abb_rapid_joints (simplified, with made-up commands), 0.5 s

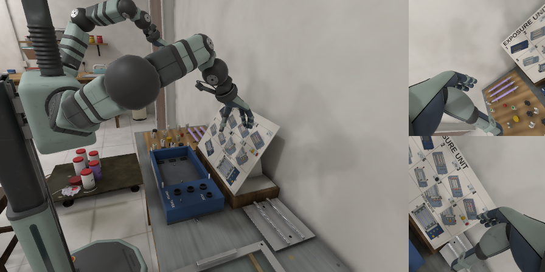R joints 155 65 45 104 71 -4 -50, 492 -390 1124, -1 0 -100, 100 -10 -1, 81, tips 13 -10 103, 18 89 104, 3 90 105, -11 90 102. L joints 153 19 63 88 73 -25 -24, 507 110 1267, 0 0 -100, -100 0 0, 81, tips 13 10 103, 18 -89 104, 3 -89 105, -11 -90 102. Torso joints 751. Base. Camera 33 -839 1376, 55 73 -42, 81 -59 4
T_ROB_R: MoveAbsJ [155.2,64.9,44.5,103.7,70.6,-4.3,-50.3], v10, fine, tool0;
T_ROB_R: g_MoveTo 80.6;
T_ROB_R: Set_thumb [12.5,-10.4,103.3];
T_ROB_R: Set_index [17.8,89.0,104.3];
T_ROB_R: Set_middle [3.3,89.6,105.3];
T_ROB_R: Set_ring [-10.5,89.9,102.2];
T_ROB_L: MoveAbsJ [153.3,18.9,63.0,87.6,73.2,-25.5,-23.5], v10, fine, tool0;
T_ROB_L: g_MoveTo 80.6;
T_ROB_L: Set_thumb [12.6,10.3,103.3];
T_ROB_L: Set_index [17.7,-89.0,104.3];
T_ROB_L: Set_middle [3.4,-89.5,105.3];
T_ROB_L: Set_ring [-10.6,-90.1,102.1];
Set_torso [751.2];
Set_base [0.0,0.0,0.0];

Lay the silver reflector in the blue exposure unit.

T_ROB_R: MoveAbsJ [144.5,68.0,38.0,88.8,56.2,-1.9,-63.0], v300, fine, tool0;
Set_base [0.0,0.1,0.0];
